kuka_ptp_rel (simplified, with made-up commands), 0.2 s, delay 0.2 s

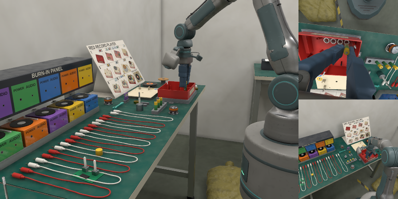R joints 32 18 108 2 55 -18, 449 -252 83, 0 3 -100, 25 97 3, 13. Torso joints 18. Base. Camera 272 995 382, 26 -92 -29, -96 -27 -1

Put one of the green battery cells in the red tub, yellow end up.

PTP_REL {A1 0.00, A2 0.04, A3 0.06, A4 0.01, A5 -0.11, A6 -0.01}
GRIP(0.0)
